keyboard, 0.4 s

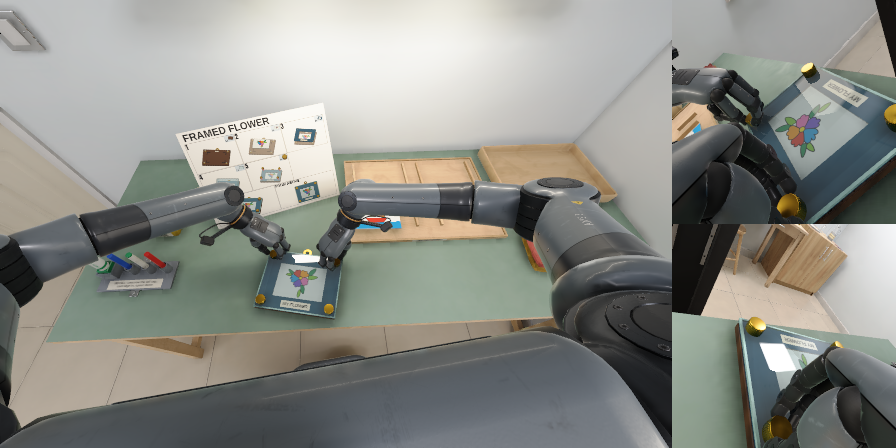R 0 670 308, -1 100 0, -72 -1 -69, 14, tips 17 31 123, 25 63 124, 6 60 124, -14 43 56. L -184 665 332, 0 100 -1, -98 0 21, 20, tips 17 -29 124, 25 -66 125, 6 -65 125, -13 -40 67. Base. Head -9 57. Camera 1469, 0 84 54, 100 0 0

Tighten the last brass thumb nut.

R> a1 s1 e9 x14 thumb -2 -6 3 index 0 3 1 middle 0 3 2 L> x18 thumb 2 -17 -7 index -1 7 -3 middle 0 10 -4 ring 0 0 -3
